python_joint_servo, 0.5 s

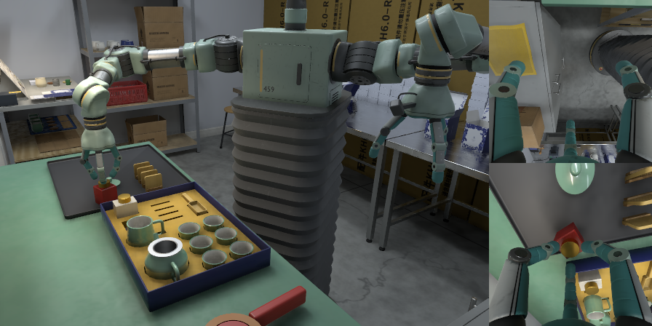R joints 80 69 -92 102 -124 95 79, 442 -421 994, 0 0 -100, -27 96 0, 40, tips 0 -28 147, 24 14 147, -24 14 146. L joints 123 75 -109 117 -118 121 -90, 376 403 1181, 0 0 -100, 0 -100 0, 142, tips 0 82 147, 71 -41 147, -71 -41 147. Torso joints 491. Base. Camera 1157 428 1456, -82 -43 -38, -47 88 0
right.servo_j([1.396, 1.208, -1.613, 1.785, -2.173, 1.652, 1.383])
right.gripper.move(0.040)
right.move_thumb(0.000, -0.028, 0.147)
right.move_index(0.024, 0.014, 0.147)
right.move_middle(-0.024, 0.014, 0.146)
left.servo_j([2.150, 1.313, -1.904, 2.044, -2.066, 2.113, -1.572])
left.gripper.move(0.142)
left.move_thumb(0.000, 0.082, 0.147)
left.move_index(0.071, -0.041, 0.147)
left.move_middle(-0.071, -0.041, 0.147)
torso.move(0.491)
base.move(0.000, 0.000, 0.000)

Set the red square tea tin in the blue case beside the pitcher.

right.servo_j([1.388, 1.205, -1.618, 1.777, -2.171, 1.639, 1.350])
right.gripper.move(0.041)
right.move_thumb(0.000, -0.029, 0.147)
right.move_index(0.025, 0.014, 0.147)
right.move_middle(-0.025, 0.014, 0.146)
